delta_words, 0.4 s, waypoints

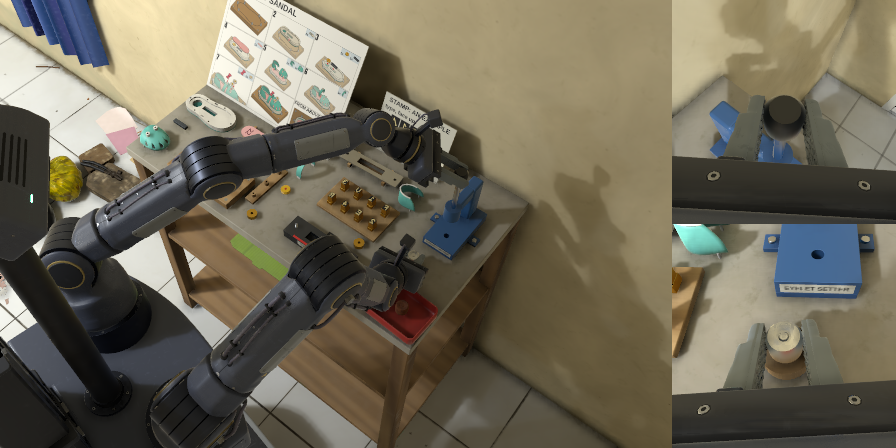R 174 1316 828, 42 57 70, 86 0 -51, 27. L 256 1113 893, 82 57 -6, -7 0 -100, 29. Base. Camera 1354, 0 82 57, 100 0 0

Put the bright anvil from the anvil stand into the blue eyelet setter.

R right 7 up 26 away 2 ccw 1 close 27 L right 0 tipaway 0 close 29 B500500500
